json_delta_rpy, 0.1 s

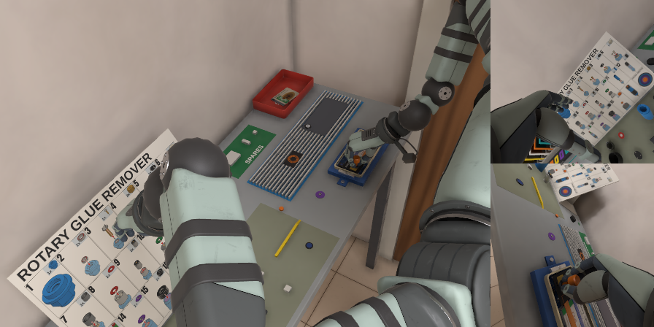R 360 -266 35, 15 -6 -99, 90 41 11, 0, tips 12 33 104, 20 46 105, 5 40 103, -8 36 47. L 467 293 331, 0 0 -100, -100 0 0, 81, tips 13 10 103, 18 -89 104, 3 -89 105, -11 -90 102. Base. Camera 90 513 879, 45 -54 -71, -83 -54 -11

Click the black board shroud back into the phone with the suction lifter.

{"right": {"position": {"x": 0.2, "y": -0.7, "z": 2.2}}}
